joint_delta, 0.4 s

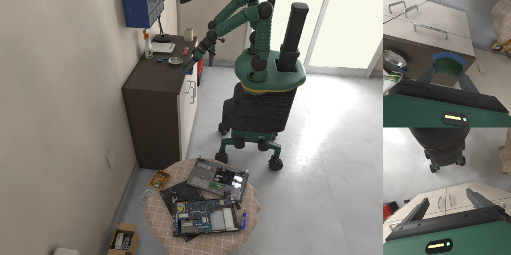R joints -24 11 2 118 -1 51 27, 380 -41 844, 0 0 -100, 0 100 0, 110. L joints -2 -2 -10 125 10 23 -15, 510 241 935, 56 1 -83, -2 100 0, 63. Torso joints 478. Base. Camera 261 1719 1742, 11 -74 -66, -99 -15 0

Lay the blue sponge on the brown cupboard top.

R501500499500500499498500 L499500501500498500503499 B500501500
